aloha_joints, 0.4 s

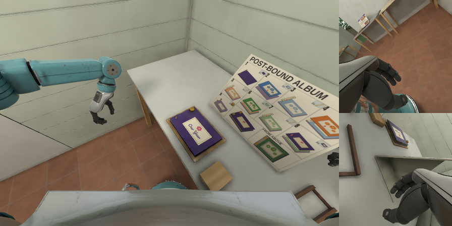R joints 83 119 -106 86 145 -58 -117, 217 -622 920, 19 -13 -97, 61 80 1, 38, tips 15 21 124, 24 73 125, 6 74 125. L joints 97 38 -107 87 102 -108 -162, 431 287 928, 0 0 -100, 86 -52 0, 33, tips 15 -23 124, 24 -70 125, 7 -71 126. Torso joints 316. Base. Head 0 54. Camera 138 0 1361, 58 0 -81, 0 -100 0
[1.686, 0.659, -1.871, 1.518, 1.785, -1.884, -2.826, 0.34, 0.015, -0.023, 0.124, 0.024, -0.070, 0.125, 0.007, -0.071, 0.126, 1.455, 2.073, -1.851, 1.501, 2.526, -1.013, -2.033, 0.39, 0.015, 0.021, 0.124, 0.024, 0.073, 0.125, 0.006, 0.074, 0.125, 0.316, 0.000, 0.000, 0.000, 0.001, 0.948]

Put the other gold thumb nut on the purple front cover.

[1.686, 0.660, -1.871, 1.520, 1.785, -1.884, -2.825, 0.34, 0.015, -0.023, 0.124, 0.024, -0.070, 0.125, 0.007, -0.071, 0.126, 1.533, 1.811, -1.912, 1.031, 2.614, -1.200, -2.136, 0.39, 0.015, 0.021, 0.124, 0.024, 0.073, 0.125, 0.006, 0.074, 0.125, 0.315, 0.000, 0.000, 0.000, 0.002, 0.948]
